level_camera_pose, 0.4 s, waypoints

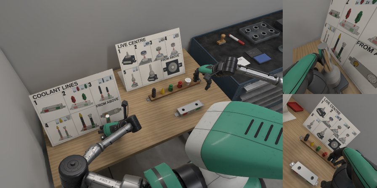R 297 837 742, 0 100 -1, -50 1 86, 58, tips 14 10 124, 24 83 125, 6 83 125, -10 40 66, -21 39 59. L -170 1004 581, -12 89 45, 97 0 25, 66, tips 15 -6 125, 23 -87 125, 6 -87 126, -10 -40 66, -21 -39 59. Base. Camera 1932, -1 78 63, 100 1 0
R574709436500600499450501586058t500500500i500500500m500500500r500500500l500500500 L458751395488589545597500525066t500500500i500500500m500500500r500500500l500500500 B500500500

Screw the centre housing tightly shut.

L458751395488589545597500525039t501486499i500509499m500510498r500500498l500499499
